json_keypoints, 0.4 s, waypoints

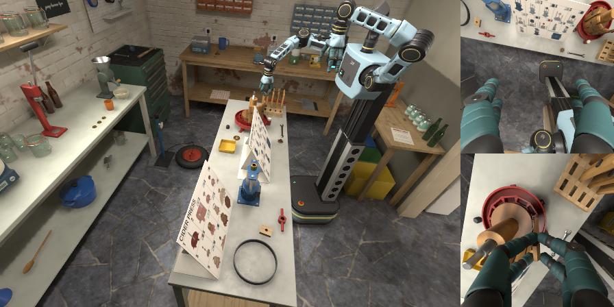R 542 -205 257, 0 1 -100, -96 -29 0, 0, tips 19 -5 129, 19 7 130, -19 11 131, -19 -12 130. L 369 259 645, 0 0 -100, 0 -100 0, 112, tips 19 66 131, 19 -66 131, -19 -66 131, -19 66 131. Base. Camera 875 1337 1022, -5 -75 -66, -100 2 6
{"right": {"points": [541.7, -205.8, 377.5, 551.3, -202.1, 257.5, 532.2, -207.9, 257.4], "thumb": [19.0, -5.3, 129.5], "index": [18.6, 6.8, 129.6], "middle": [-18.6, 11.0, 130.6], "ring": [-18.6, -12.3, 130.3]}, "left": {"points": [368.8, 258.9, 765.1, 368.6, 193.0, 645.1, 368.7, 324.7, 645.1], "thumb": [18.6, 66.1, 131.1], "index": [18.6, -66.1, 131.0], "middle": [-18.6, -66.1, 131.0], "ring": [-18.6, 66.1, 131.0]}, "base": [0.0, 0.0, 0.000]}

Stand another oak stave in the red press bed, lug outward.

{"right": {"points": [545.5, -202.9, 370.8, 555.1, -199.2, 250.9, 536.0, -205.0, 250.8], "thumb": [18.1, -0.7, 127.9], "index": [18.6, -2.5, 125.2], "middle": [-18.6, -0.9, 125.6], "ring": [-18.6, -0.4, 125.4]}, "left": {"points": [368.7, 258.9, 765.1, 368.6, 193.1, 645.0, 368.7, 324.8, 645.1], "ring": [-18.6, 66.2, 131.0]}, "base": [-0.1, 0.0, 0.000]}
